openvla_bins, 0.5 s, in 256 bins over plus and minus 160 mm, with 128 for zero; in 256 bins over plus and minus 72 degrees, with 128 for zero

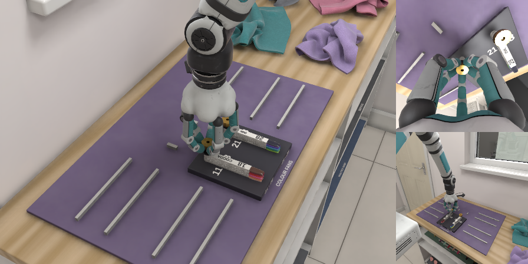R 19 20 941, -1 75 66, 83 38 -42, 20, tips 0 -17 146, 17 -5 146, 11 15 146, -11 15 146, -17 -5 147. Base. Camera 713, 1 -74 -67

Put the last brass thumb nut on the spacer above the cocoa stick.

128 129 129 128 128 128 9 128 128 128 128 128 128 128 128 128 128 128 128 128 128 128 128 128 128
